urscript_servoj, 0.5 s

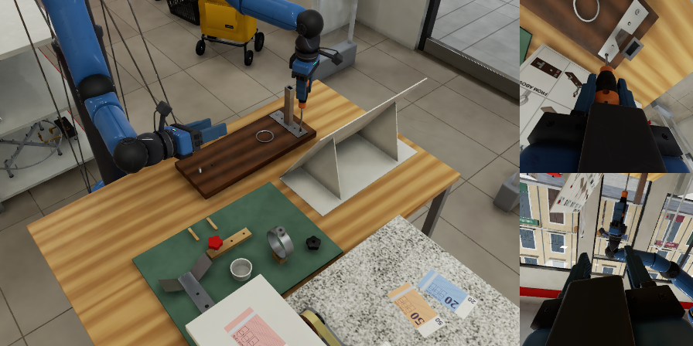R joints 40 22 81 82 -103 80, 558 -340 303, 48 86 -17, -85 40 -35, 56. L joints -18 55 36 0 -92 -166, 680 15 197, -1 0 -100, 8 100 0, 33. Torso joints 817. Base. Camera 1000 -1132 1073, -26 64 -72, 93 37 -1
servoj([0.7050, 0.3827, 1.4120, 1.4387, -1.7976, 1.4027]) # right
rq_move(104) # right
servoj([-0.3207, 0.9573, 0.6287, 0.0070, -1.5994, -2.8999]) # left
rq_move(166) # left
set_torso([0.817])
set_base([0.000, 0.000, 0.0000])

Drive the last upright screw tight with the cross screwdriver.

servoj([-0.3173, 0.9324, 0.6969, 0.0139, -1.6328, -2.3525]) # left
rq_move(255) # left
set_base([0.000, 0.000, -0.0005])
